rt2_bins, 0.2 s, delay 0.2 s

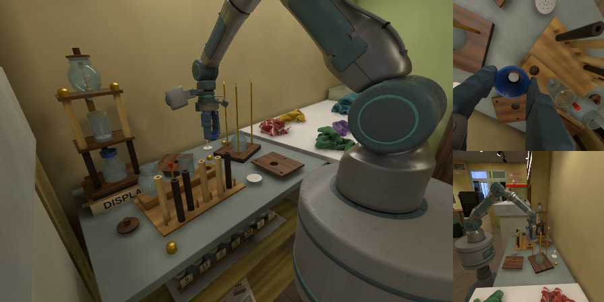R 551 243 169, -8 6 -99, -71 70 10, 56. Base. Camera -227 411 453, 87 -27 -41, -32 -95 -6

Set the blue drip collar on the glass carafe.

0 152 101 156 127 125 120 120 128 128 128
